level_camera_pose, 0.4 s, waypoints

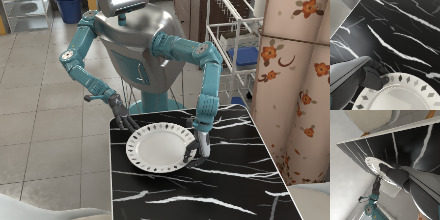R -143 878 1084, 58 -51 -63, 43 85 -29, 49, tips 69 88 86, 34 147 92, 6 157 97. L 53 957 907, -70 71 3, -64 -64 42, 0, tips 17 -53 119, 22 -64 124, 4 -63 124. Camera 1752, -1 63 78, 100 2 0
R464719521558449437543585471049t500500500i500500500m500500500 L513739477430571503436436542000t500500500i500500500m500500500

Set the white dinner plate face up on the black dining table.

R459725516556449434542585469050t501501499m499500499 L506746470430571505438436545000t502481488i498521491m500509496
